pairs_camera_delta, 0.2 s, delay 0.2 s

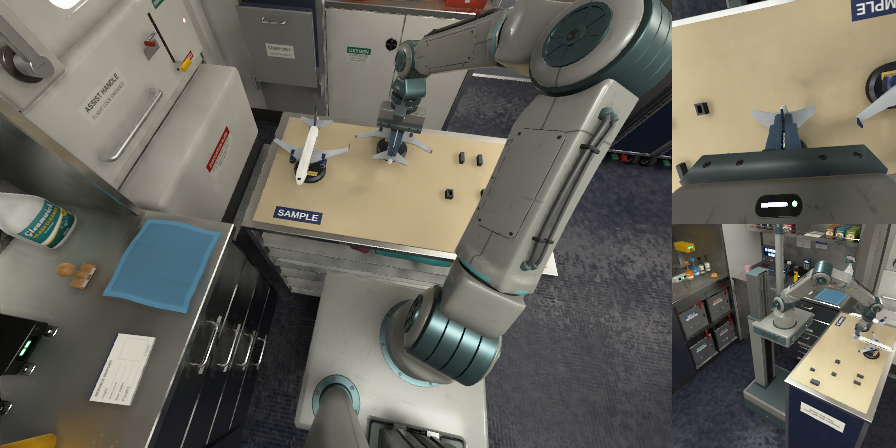R 156 -202 742, -6 66 75, -97 -22 12, 2. Base. Camera 689, 0 -46 -89

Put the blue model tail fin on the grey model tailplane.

position x=+1 y=+3 z=+5 grip=-2 | base forward=+0 left=+0 turn_left=+0.0
